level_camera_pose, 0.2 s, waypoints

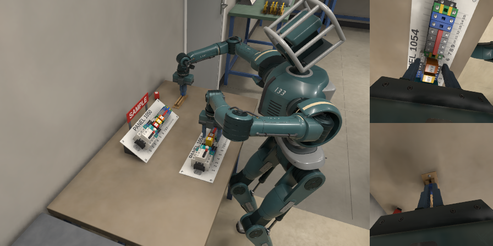R -4 881 1440, 1 100 1, 93 0 -38, 8. L 124 844 1006, 0 100 0, 93 0 -37, 55. Base. Camera 915, 0 61 79, 100 -1 0
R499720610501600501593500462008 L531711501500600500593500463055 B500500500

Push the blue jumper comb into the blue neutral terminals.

R499719610501600501592500462000 L531710501
